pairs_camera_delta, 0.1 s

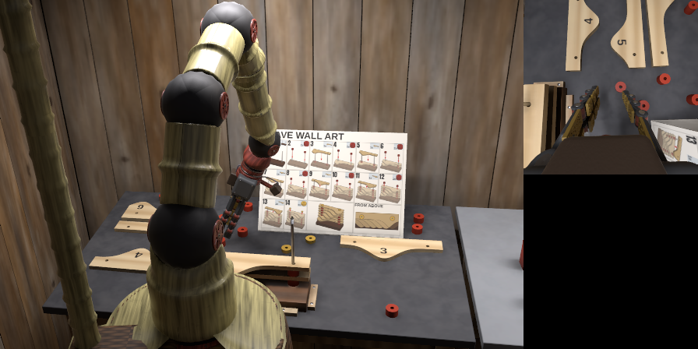R -96 136 1728, -37 79 48, 16 -46 87, 48. Camera 1015, -4 -88 -47

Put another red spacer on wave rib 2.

position x=-17 y=+5 z=+30 rotation rx=+0.3 ry=-0.1 rz=+0.6
